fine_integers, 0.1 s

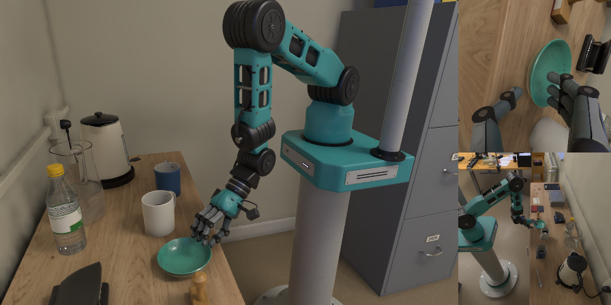R 463 214 36, 64 30 -71, 64 30 71, 32, tips 0 -24 122, 19 23 123, 0 23 123, -19 23 123. Camera 586 786 489, -27 -89 -37, -96 29 1
46271,21350,3592,13829,21732,9072,3154,0,-2365,12174,1935,2255,12289,0,2269,12327,-1935,2272,12344

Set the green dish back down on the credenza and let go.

44801,20652,6159,13857,21778,9008,5348,0,-3615,12174,1935,3457,12288,0,3468,12325,-1935,3472,12344
